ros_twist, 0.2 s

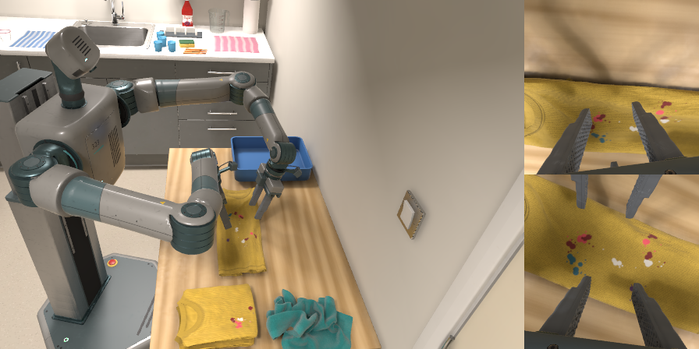R 502 41 849, 27 7 -96, 46 -88 6, 58. L 598 117 848, -27 -7 -96, 46 -89 -6, 58. Base. Camera 704 -914 1798, -7 79 -61, 98 16 8

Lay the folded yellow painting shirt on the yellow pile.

right_twist: {linear: {x: -0.021, y: 0.065, z: -0.040}, angular: {x: 0.14, y: 0.00, z: -0.49}}
right_gripper: {position: 0.058}
left_twist: {linear: {x: 0.000, y: -0.060, z: -0.039}, angular: {x: -0.14, y: -0.02, z: -0.49}}
left_gripper: {position: 0.058}
cmd_vel: {linear: {x: 0.000, y: 0.000}, angular: {z: 0.00}}
